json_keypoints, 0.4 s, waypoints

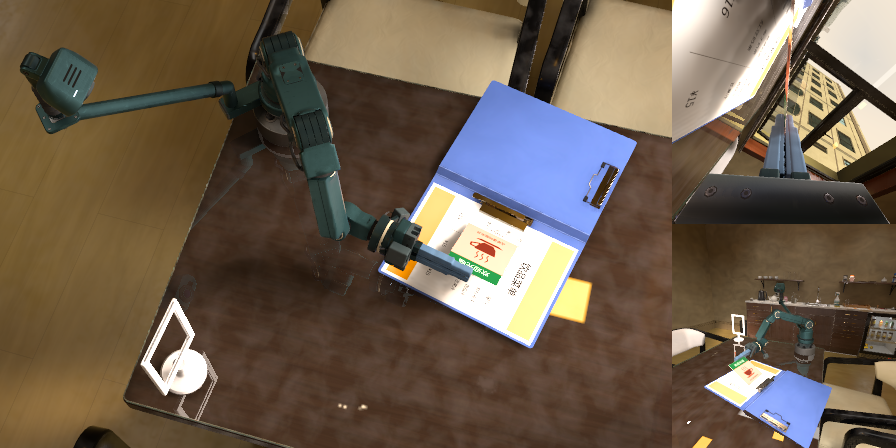R 491 92 81, 82 56 -7, -21 41 89, 0. Camera 1002 -355 1619, -41 17 -89, 48 88 -5
{"arm": {"points": [391.9, 24.2, 89.1, 492.7, 87.8, 71.9, 488.5, 96.1, 89.7]}}

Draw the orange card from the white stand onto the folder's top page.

{"arm": {"points": [396.3, 14.6, 65.2, 496.3, 79.0, 45.3, 493.8, 85.5, 66.9]}}
